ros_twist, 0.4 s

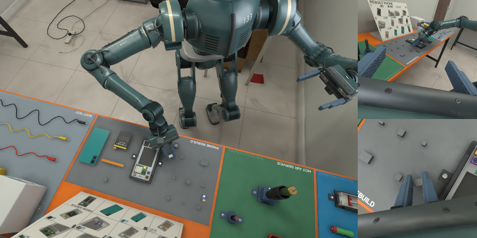R 490 -298 37, 59 17 -79, 28 -96 0, 17. L 424 201 260, 13 -98 -12, -99 -13 -3, 110. Base. Camera 701 -282 797, -44 5 -90, 17 98 -2

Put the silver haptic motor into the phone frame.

right_twist: {linear: {x: -0.056, y: -0.053, z: 0.018}, angular: {x: 0.00, y: 0.00, z: -0.69}}
right_gripper: {position: 0.014}
left_twist: {linear: {x: 0.000, y: 0.000, z: 0.000}, angular: {x: 0.00, y: 0.00, z: 0.00}}
left_gripper: {position: 0.110}
cmd_vel: {linear: {x: 0.000, y: 0.000}, angular: {z: 0.000}}
